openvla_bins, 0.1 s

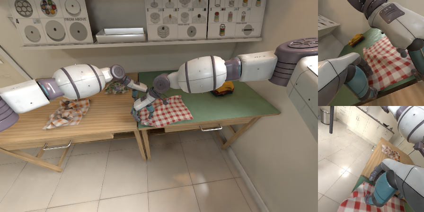R -91 69 644, 0 71 71, -99 9 -8, 48, tips 21 24 153, 30 92 155, 6 92 154. L -113 -38 749, 5 69 72, -97 20 -12, 46, tips 21 -25 153, 30 -91 155, 6 -91 154. Base. Head -9 46. Camera 1324, 0 -70 -72

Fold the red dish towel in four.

129 129 130 128 128 128 102 128 128 128 128 128 128 128 128 128 129 130 130 128 128 128 99 128 128 128 128 128 128 128 128 128 128 128 128 128 128
